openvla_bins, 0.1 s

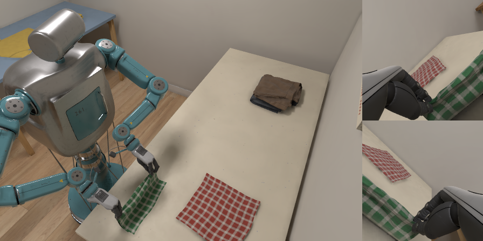R -246 368 1023, 25 78 57, 82 14 -55, 0, tips 16 37 125, 22 50 126, 3 45 123. L -131 230 1162, 25 79 57, -83 -14 55, 0, tips 15 -36 125, 21 -50 125, 4 -50 125. Base. Camera 1852, 0 -71 -71

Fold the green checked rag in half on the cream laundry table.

123 129 133 127 130 126 0 128 128 128 128 128 128 128 128 128 123 129 133 126 130 126 0 128 128 128 128 128 128 128 128 128 128 128 128
